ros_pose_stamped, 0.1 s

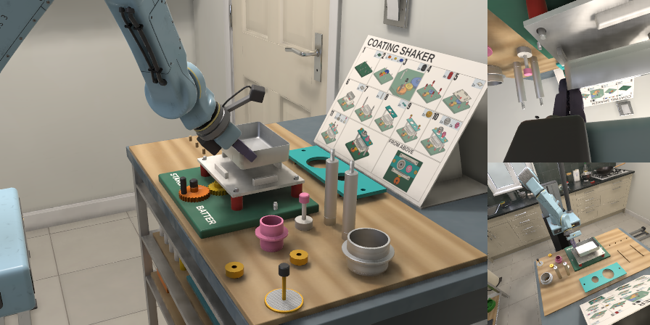R 587 -11 991, 69 4 -73, 2 100 7, 2. Camera 201 -891 1367, 36 85 -38, 92 -40 -2
pose: {position: {x: 0.5866, y: -0.0113, z: 0.9914}, orientation: {x: 0.025, y: 0.929, z: 0.029, w: 0.368}}
gripper: {position: 0.0018}

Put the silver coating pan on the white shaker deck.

pose: {position: {x: 0.5852, y: -0.0077, z: 0.9855}, orientation: {x: 0.011, y: 0.932, z: 0.031, w: 0.361}}
gripper: {position: 0.0000}
